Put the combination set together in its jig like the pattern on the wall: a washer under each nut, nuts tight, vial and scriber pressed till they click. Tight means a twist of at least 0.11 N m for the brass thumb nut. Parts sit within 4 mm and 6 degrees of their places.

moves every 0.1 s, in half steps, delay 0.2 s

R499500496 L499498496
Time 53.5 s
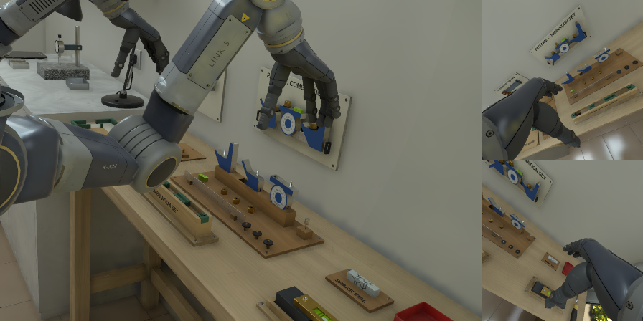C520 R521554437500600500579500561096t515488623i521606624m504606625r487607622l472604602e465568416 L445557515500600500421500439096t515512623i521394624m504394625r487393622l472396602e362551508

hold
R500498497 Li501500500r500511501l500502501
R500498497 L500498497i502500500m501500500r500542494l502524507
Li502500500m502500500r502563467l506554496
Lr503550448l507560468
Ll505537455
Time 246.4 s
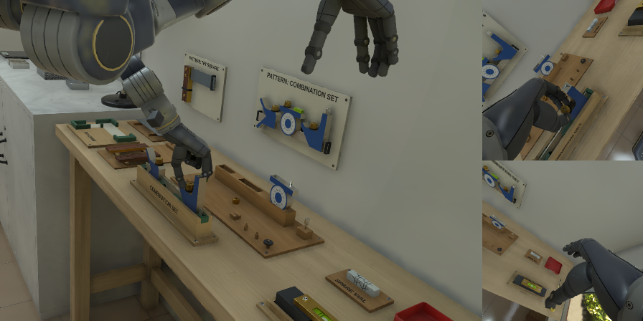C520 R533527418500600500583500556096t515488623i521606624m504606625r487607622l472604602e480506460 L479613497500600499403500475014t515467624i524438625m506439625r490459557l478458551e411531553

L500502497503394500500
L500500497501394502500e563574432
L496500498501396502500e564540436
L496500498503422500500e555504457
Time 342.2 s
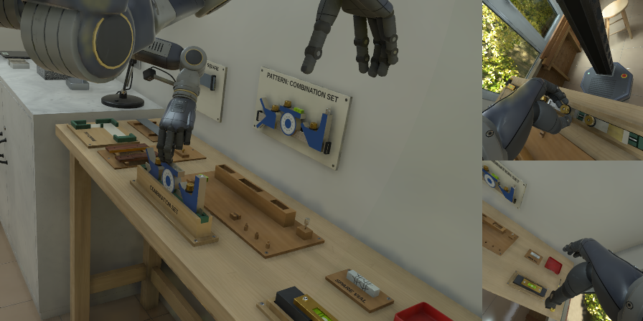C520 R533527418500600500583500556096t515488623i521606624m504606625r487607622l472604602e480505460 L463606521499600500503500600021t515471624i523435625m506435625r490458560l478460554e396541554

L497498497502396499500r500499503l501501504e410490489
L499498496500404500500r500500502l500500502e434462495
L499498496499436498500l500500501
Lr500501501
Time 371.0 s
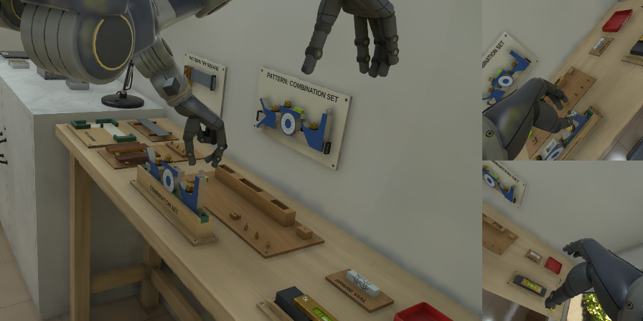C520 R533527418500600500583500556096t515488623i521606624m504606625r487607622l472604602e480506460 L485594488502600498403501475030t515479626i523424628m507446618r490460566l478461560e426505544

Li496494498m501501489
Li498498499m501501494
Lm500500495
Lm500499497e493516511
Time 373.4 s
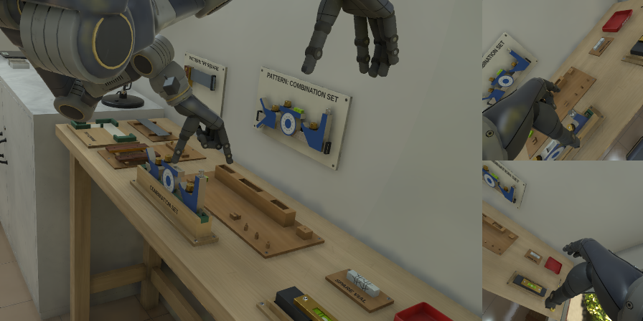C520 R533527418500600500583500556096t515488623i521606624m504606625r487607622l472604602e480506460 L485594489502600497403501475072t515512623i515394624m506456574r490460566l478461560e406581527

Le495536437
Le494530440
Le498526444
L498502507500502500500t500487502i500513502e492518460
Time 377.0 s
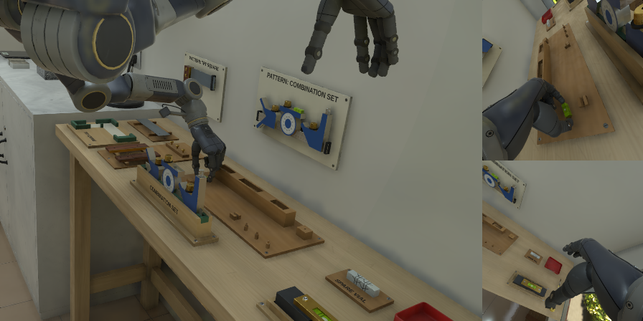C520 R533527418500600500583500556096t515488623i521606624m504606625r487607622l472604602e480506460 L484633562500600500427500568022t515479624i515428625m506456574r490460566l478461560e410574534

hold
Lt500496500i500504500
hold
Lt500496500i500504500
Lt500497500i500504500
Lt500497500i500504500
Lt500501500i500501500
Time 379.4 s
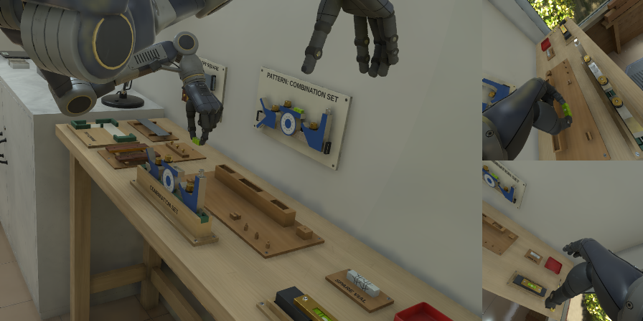C520 R533527418500600500583500556096t515488623i521606624m504606625r487607622l472604602e480506460 L478599540500600501436499577014t515473624i516433625m507456563r490459557l478459551e401577533

L474512400498510501500e484536456
L480512416498508501500e487530462
L486510439
L492506465500502500500
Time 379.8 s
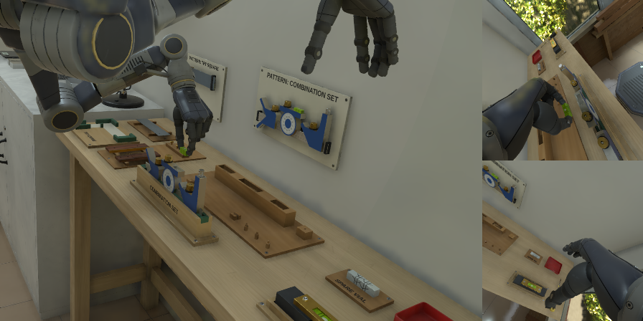C520 R533527418500600500583500556096t515488623i521606624m504606625r487607622l472604602e480506460 L472600517500600500442500581014t515473624i516433625m507455563r490457556l478458551e397585524

L496502485
hold
hold
L497500500
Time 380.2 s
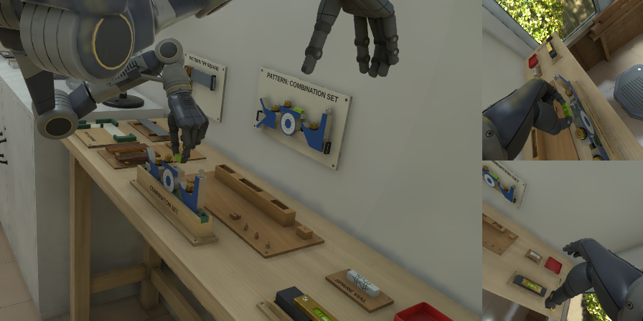C520 R533527418500600500583500556096t515488623i521606624m504606625r487607622l472604602e480506460 L471601511500600501443499582014t515473624i516433625m507455563r489457556l478458551e396588520

L496506498
L496510495
L496510495
L496510495
L497510497
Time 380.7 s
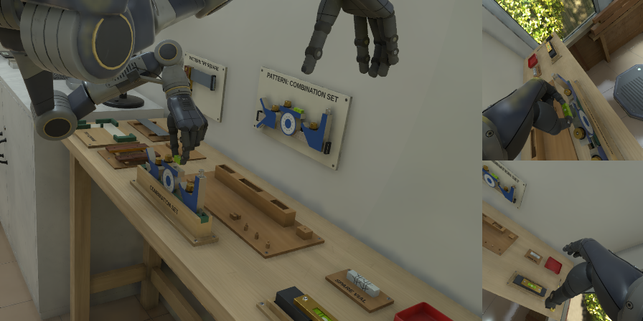C520 R533527418500600500583500556096t515488623i521606624m504606625r487607622l472604602e480506460 L471603511500600501443499582014t515473624i516433625m507455563r489457556l478458551e395589519

L497510497
L496510498
L497510500
L499506498
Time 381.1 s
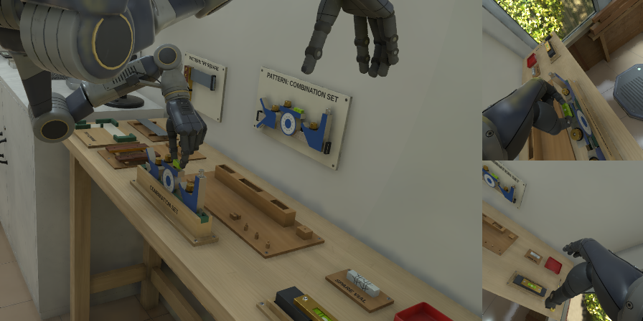C520 R533527418500600500583500556096t515488623i521606624m504606625r487607622l472604602e480506460 L470605511500600500443500582014t515473624i516433625m507455563r489457556l478458551e394590517

hold
hold
Lt502489497
Lt502492498i501508498
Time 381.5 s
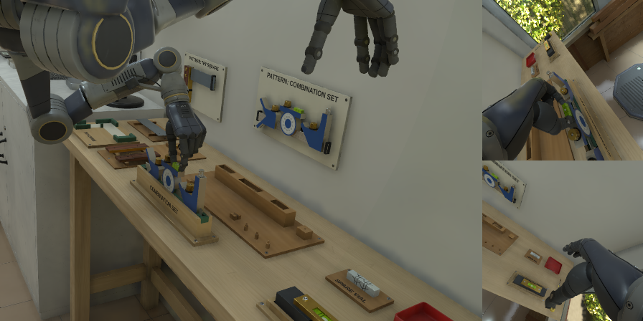C520 R533527418500600500583500556096t515488623i521606624m504606625r487607622l472604602e480506460 L470607511500600500443499582014t515473624i516433625m507455563r489457556l478458551e394591516

Lt500497500i500503500
Lt499501500i500499500
Lt499502500i500498500
Lt500503500i500497500
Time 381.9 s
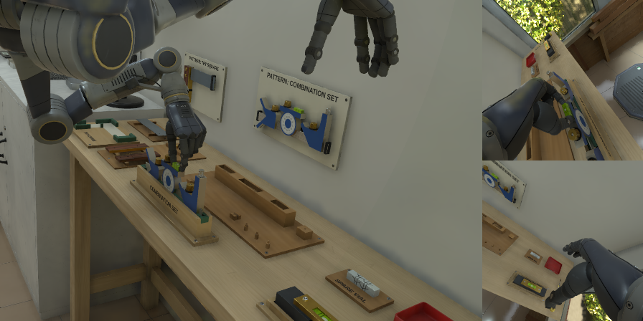C520 R533527418500600500583500556096t515488623i521606624m504606625r487607622l472604602e480506460 L470607511500600500443499582015t516474624i515432626m507455563r489457556l478458551e394591516

Lt500504500i500496500
Lt500504500m500501505r500502504l501502503
Li500498500m500502507r500501503l500501503
Li500499500m500501508r500502506l500501504
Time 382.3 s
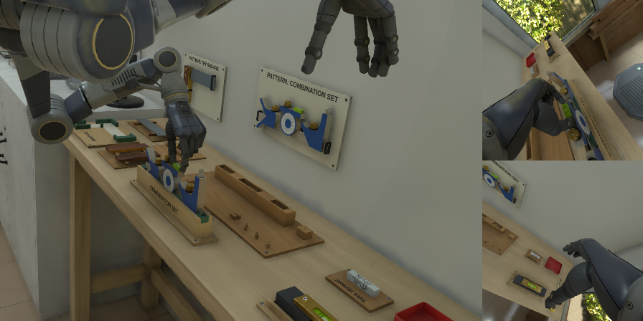C520 R533527418500600500583500556096t515488623i521606624m504606625r487607622l472604602e480506460 L470607511500600500443499582021t515478624i515428626m507455563r490457556l478458551e394591516

Li500499500m500500506
L499496498m500499504r500500504
L499486498r500500502l501502503
L499476498r500500502
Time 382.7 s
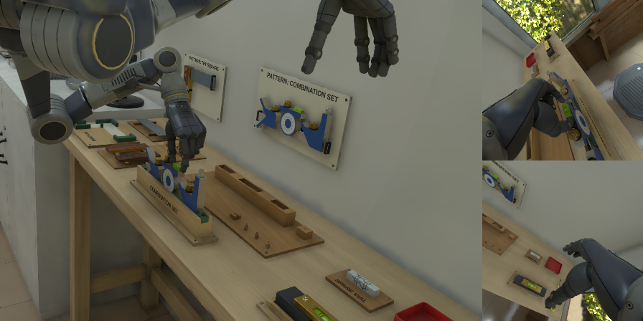C520 R533527418500600500583500556096t515488623i521606624m504606625r487607622l472604602e480506460 L470607511500600500443499582023t515480624i515427626m507457572r490459562l478460556e394591516

L497472497m500500501r500500502l501501503
L497474497r500500502
L499484498
hold
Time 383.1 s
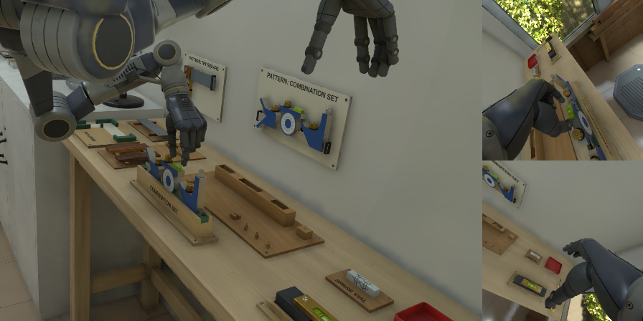C520 R533527418500600500583500556096t515488623i521606624m504606625r487607622l472604602e480506460 L470602511500600501443499582023t515480624i515426626m507456574r490459565l478461559e395589518

hold
Li500499500
Lt515495501i500490500m499500505r500501501
Lt541474493i502467496m498490532r500501517l500501504
Lt551453477i506443481m497447551r497474548l497492529
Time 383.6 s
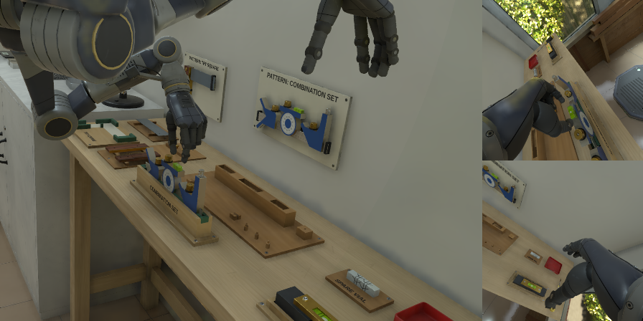C520 R533527418500600500583500556096t515488623i521606624m504606625r487607622l472604602e480506460 L470601511500600500443499582024t515480624i515426626m506456574r490459566l479461559e395589519

Lt535438461i509449477m498403528r493421546l487458544
Lt497438455i509468479m500404492r493402514l478427526
Lt485460470i506486487r496425483l484430499
Lt490485488i502495496m501488491r500478488l494466489
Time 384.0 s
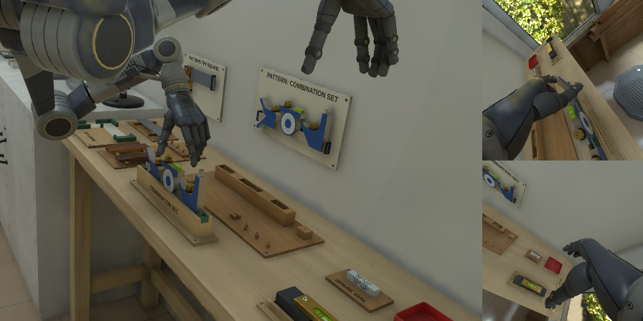C520 R533527418500600500583500556096t515488623i521606624m504606625r487607622l472604602e480506460 L470601511500600500443499582035t573424595i523367607m503382625r485409622l469439601e395589519

Lt498501501i497509509m500508507r501498497l500489492
Lt499515511i491539526m499548521r501526514l501505503
Lt490528513i491571527m500589500r503567509l506534511
Lt478539507i495577513m502588466r506590475l515569494
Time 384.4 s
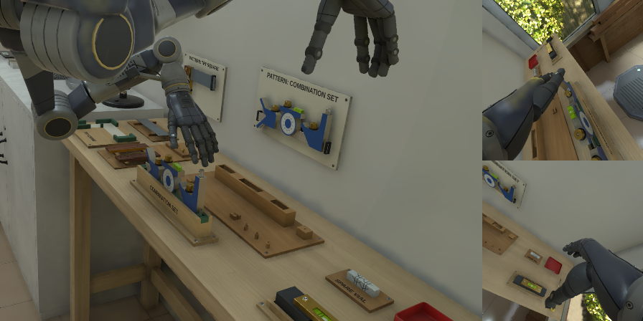C520 R533527418500600500583500556096t515488623i521606624m504606625r487607622l472604602e480506460 L470601511500600500443499582023t558400578i524365606m504358612r483365606l459385593e395589519

Lt468543497i499551501m503552450r506565450l516565465
Lt476531492i501521497m502515466r503526457l505537460
Lt487516495i500505499
Lt495504497m500501496r500501493
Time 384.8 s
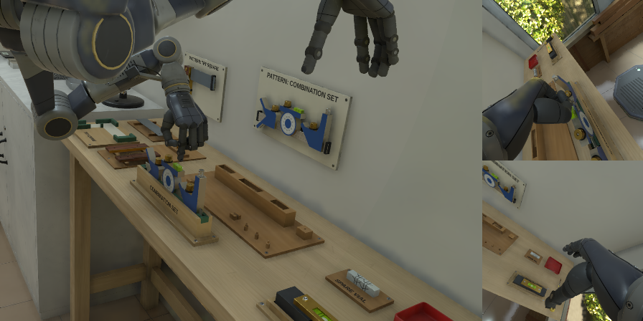C520 R533527418500600500583500556096t515488623i521606624m504606625r487607622l472604602e480506460 L470601511500600500443499582000t531445586i516445626m506455581r490459578l473460576e395589519

L499498498500498500500t497502498i501505498r500500496l501500495
L499498498499490498500
L499498498499480496500
L497498497499468496500t500501500
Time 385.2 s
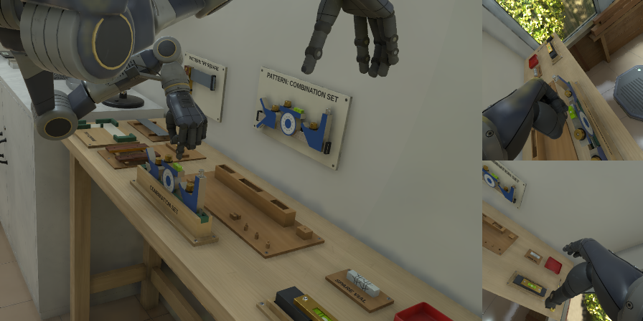C520 R533527418500600500583500556096t515488623i521606624m504606625r487607622l472604602e480506460 L470601511500600500442500581000t522455581i517451625m506457574r490460567l477461561e395589519

L496498498499456493500
L496498498498450491500
L496498498499448493500
L496500498499446493500
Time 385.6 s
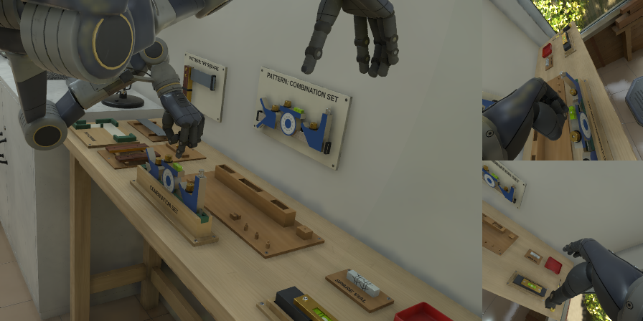C520 R533527418500600500583500556096t515488623i521606624m504606625r487607622l472604602e480506460 L470600511504600500422504563000t521456580i518452624m506457574r490460566l478462559e392593511

L496500498499446493500
L496498498499446493500
L497498497499446493500
L497500497498446491500
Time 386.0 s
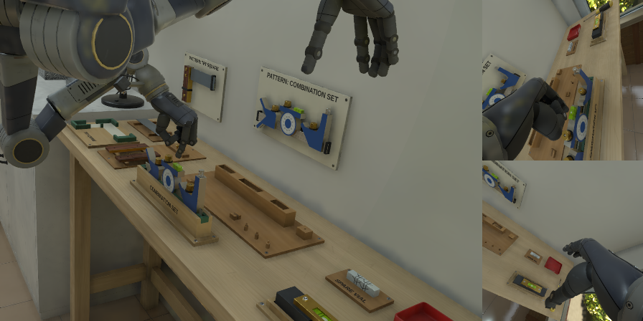C520 R533527418500600500583500556096t515488623i521606624m504606625r487607622l472604602e480506460 L470600511510600501404509527000t521456580i518452624m506457574r490460566l478462559e387598495

L497500497501446492500
L496498498501446492500
L496498498499446493500e489488421
L496498498499448493500
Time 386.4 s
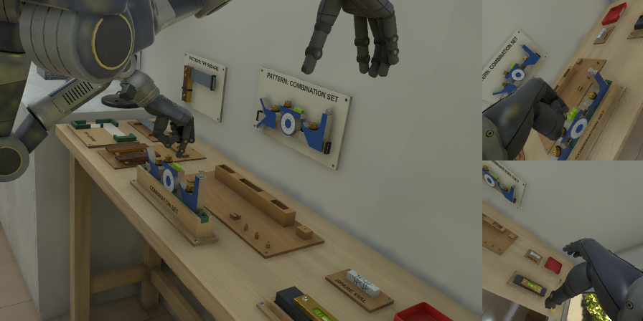C520 R533527418500600500583500556096t515488623i521606624m504606625r487607622l472604602e480506460 L470600511515599505402515486000t521456580i518452624m506457574r490460566l478462559e385599475

L497498500499452493500
L497500497501464494500
L499500498500476497500
L497500500502488499500
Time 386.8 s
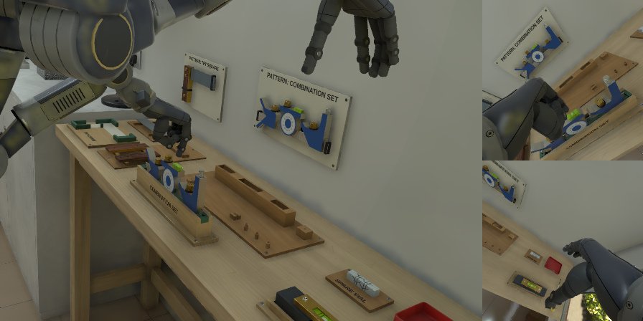C520 R533527418500600500583500556096t515488623i521606624m504606625r487607622l472604602e480506460 L470600510517598510415520451000t521456580i518452624m506457574r490460566l478462559e383596460

hold
L497500500500500500500
hold
L499500498
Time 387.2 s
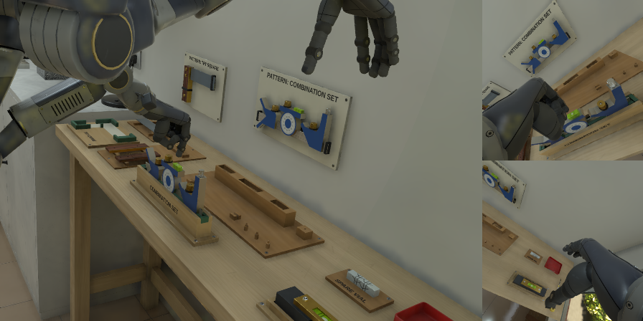C520 R533527418500600500583500556096t515488623i521606624m504606625r487607622l472604602e480506460 L470600511517598512419521445000t521456580i518452624m506457574r490460566l478462559e382595456

L499510498
L497520500
L496520501
L497516500
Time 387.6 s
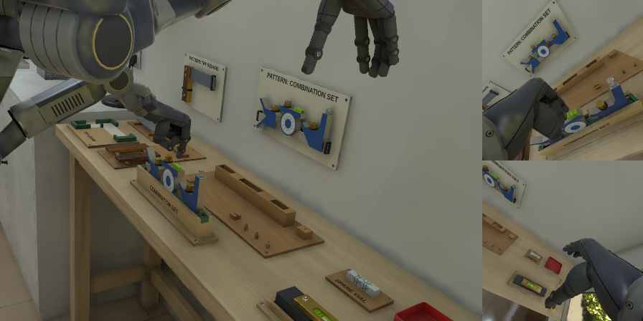C520 R533527418500600500583500556096t515488623i521606624m504606625r487607622l472604602e480506460 L470602511517598511419521445000t521456580i518452624m506457574r490460566l478462559e382594456

L497514500
L497512500
L497512500
L497516500i499495502
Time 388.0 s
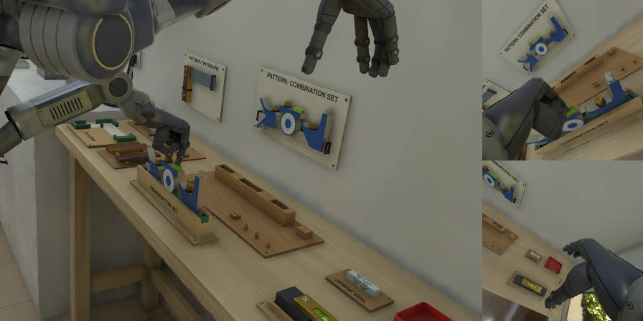C520 R533527418500600500583500556096t515488623i521606624m504606625r487607622l472604602e480506460 L470605511518598512419521445000t521456580i518452624m506457574r490460566l478462559e380593452

Li499500500
Li499496502
Li499498501
L497514503
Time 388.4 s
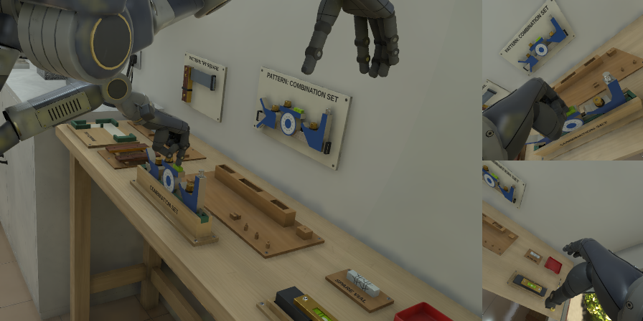C520 R533527417500600500583500556096t515488623i521606624m504606625r487607622l472604602e480506460 L470605510519598512420522445000t521456580i517452624m506457574r490460566l478462559e380592451

Li500501500
L497510503
L497504503
L497494503
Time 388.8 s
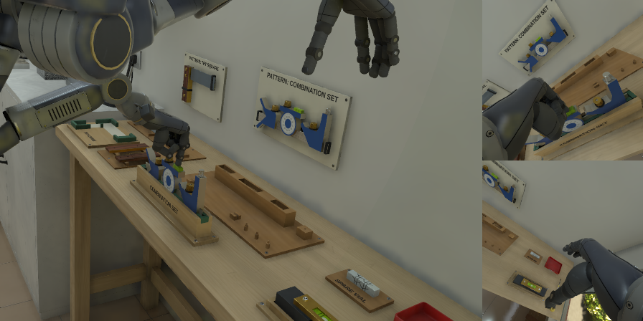C520 R533527418500600500583500556096t515488623i521606624m504606625r487607622l472604602e480506460 L470605510519598512420522445000t521456580i517453624m506457574r490460566l478462559e380592451

L496482501
L502470493i500499500
L512464477
L517468468e513516547
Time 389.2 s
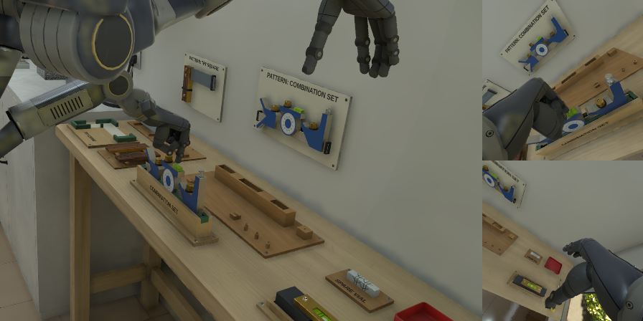C520 R533527418500600500583500556096t515488623i521606624m504606625r487607622l472604602e480506460 L470603511517598511419521445000t521456580i517453624m506457574r490460566l478462559e381593454

L519478469
L520484471e510516565
L519488469e511516592
L514492470e514512633
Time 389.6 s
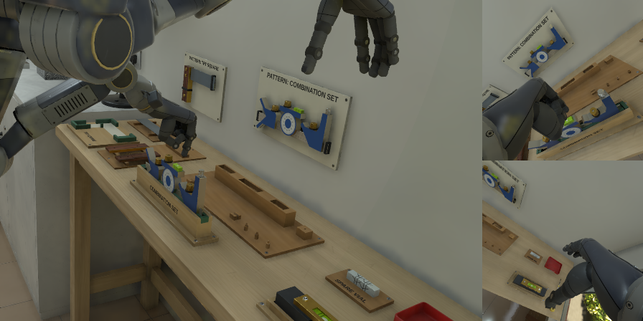C520 R533527418500600500583500556096t515488623i521606624m504606625r487607622l472604602e480506460 L474597505517598512419521445000t521456580i517452624m506457574r490460566l478462559e383597463

L519490463e536498672
L530486452e573480663
L541480443e594474607
L531484453e574480545
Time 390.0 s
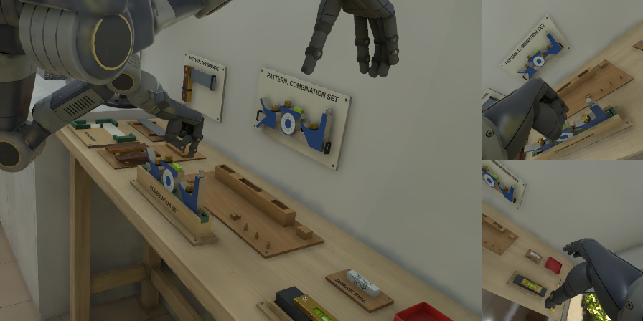C520 R533527418500600500583500556096t515488623i521606624m504606625r487607622l472604602e480506460 L478595497517598512419521445000t521456580i517452624m506457574r490460566l478462559e386599490

L519490466e543490514
L506496482e519496505
hold
hold
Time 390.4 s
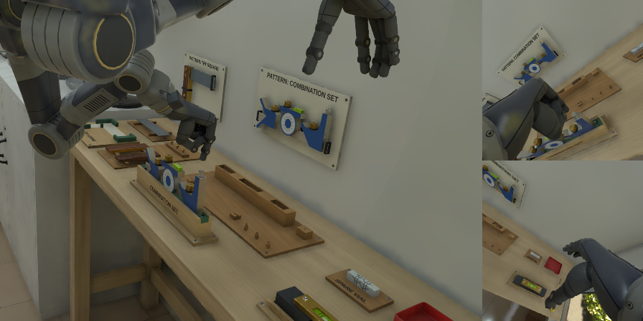C520 R533527418500600500583500556096t515488623i521606624m504606625r487607622l472604602e480506460 L485592489517598512419521445000t521456580i517452624m506457574r490460566l478462559e402595504

hold
hold
L499510498
L499520498
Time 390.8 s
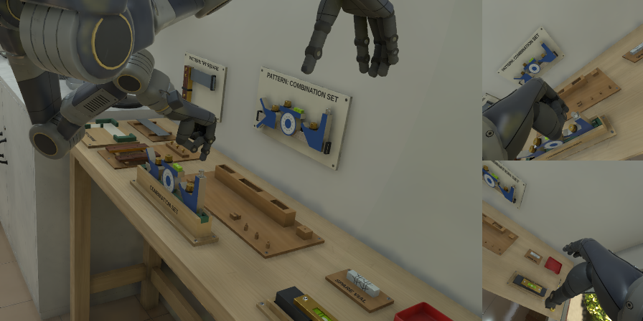C520 R533527418500600500583500556096t515488623i521606624m504606625r487607622l472604602e480506460 L484592489517598512419521445000t521456580i517452624m506457574r490460566l478462559e403594504

L496522498
L496518498
L497514500
L499512498
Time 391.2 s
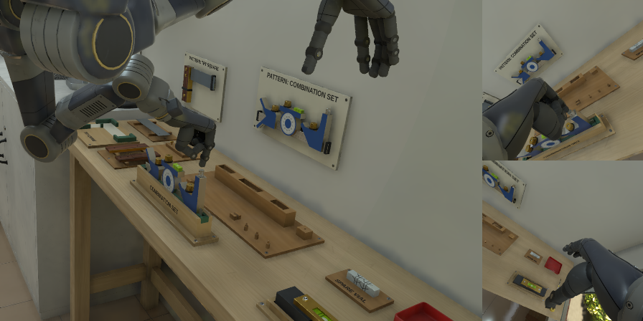C520 R533527418500600500583500556096t515488623i521606624m504606625r487607622l472604602e480506460 L484596488517598512419521445000t521456580i517452624m506457574r490460566l478462559e399596502

L499512498i499497501
L499516498
hold
hold
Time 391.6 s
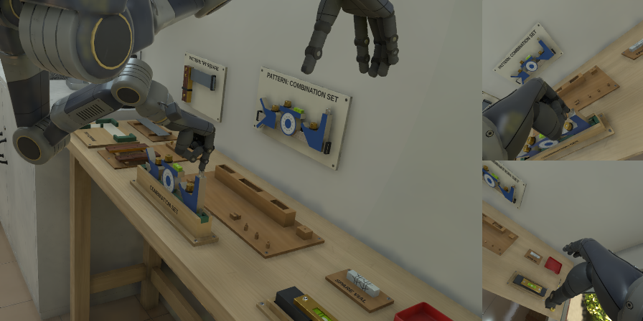C520 R533527418500600500583500556096t515488623i521606624m504606625r487607622l472604602e480506460 L484598489518598512420522445000t521456580i517453624m506457574r490460566l478462559e396597499

hold
L497508500
L497498500
L499486498
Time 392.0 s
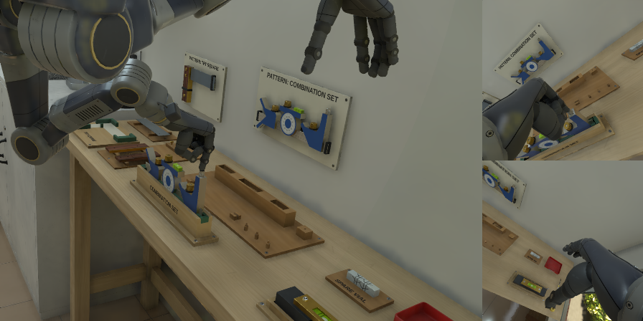C520 R533527418500600500583500556096t515488623i521606624m504606625r487607622l472604602e480506460 L484598488519598512420522445000t521456580i517452624m506457574r490460566l478462559e396597499

L497472503i500502499
L485460513498500501500i500502499
L469454528497500505500
L453448547495500507500e506490529
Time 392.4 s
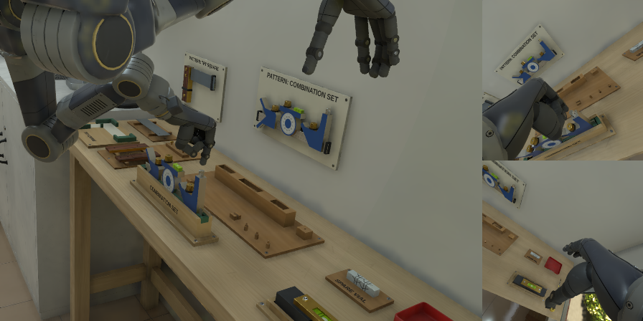C520 R533527418500600500583500556096t515488623i521606624m504606625r487607622l472604602e480506460 L484594489517598511419521445000t521456580i517452624m506457574r490460566l478462559e399596502

L442446561494500508500
L437448568493500511500
L435450566493502511500
L442456561495502509500e494470562
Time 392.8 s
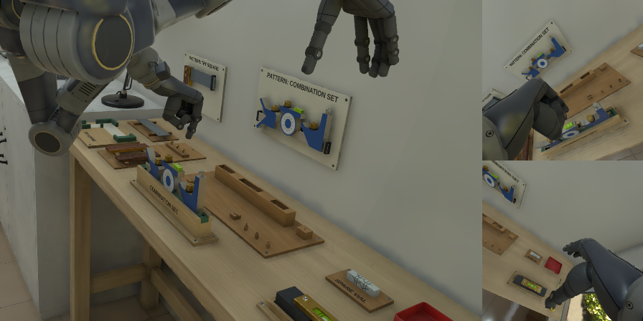C520 R533527418500600500583500556096t515488623i521606624m504606625r487607622l472604602e480506460 L474583500512599507419514444000t521456580i517452624m506457574r490460566l478462559e401594507

L448462556496500508500e471442610
L447468555496498508500e449430617
L440470560495500509500e436438589
L442472556494500508500e439454555
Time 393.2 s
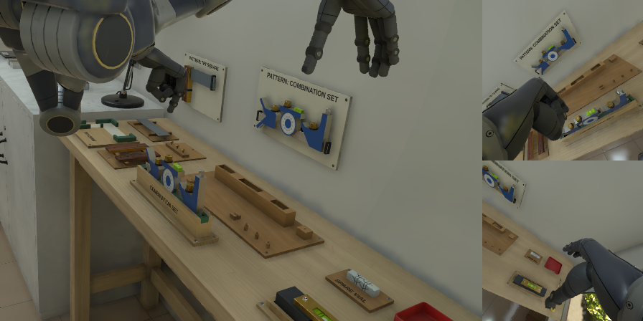C520 R533527418500600500583500556096t515488623i521606624m504606625r487607622l472604602e480506460 L461574513506600504418507444000t521456580i517452624m506457574r490460566l478462559e398587521

L456478541495500507500e451468532
L475484523e467476520
L491492508e485486510
hold
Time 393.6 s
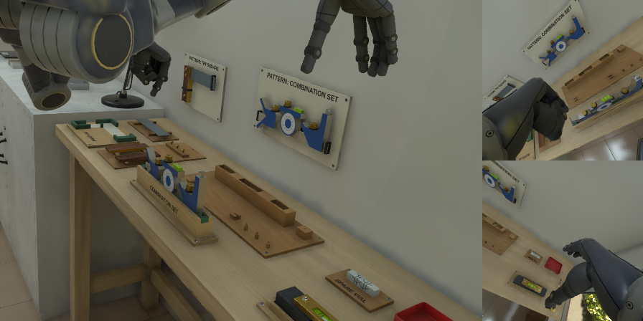C520 R532527418500600500583500556096t515488623i521606624m504606625r487607622l472604602e480506460 L450569524501600500417501443000t521456580i517452624m506457574r490460566l478462559e385576535

hold
hold
hold
Li500502500
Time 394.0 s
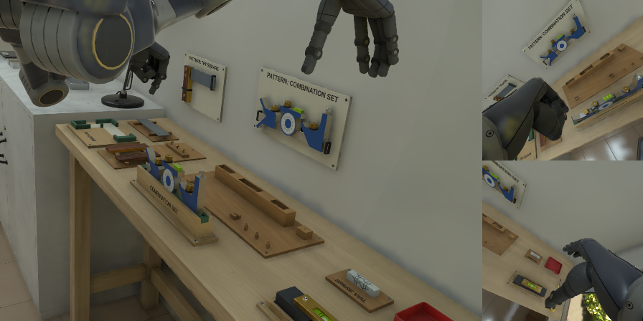C520 R533527418500600500583500556096t515488623i521606624m504606625r487607622l472604602e480506460 L450568525500600500417500444000t521456580i517452624m506457574r490460566l478462559e383575536

Lt500500505i500496502m500500503
Lt498505525i499478505m499497518r500501509l500501503
Lt496527541i500458503m498477541r499493535l501502521
Lt495551535i502457500m498456544r498467552l498481544
Lt496547518i502465496m499447530r498440542l494445542
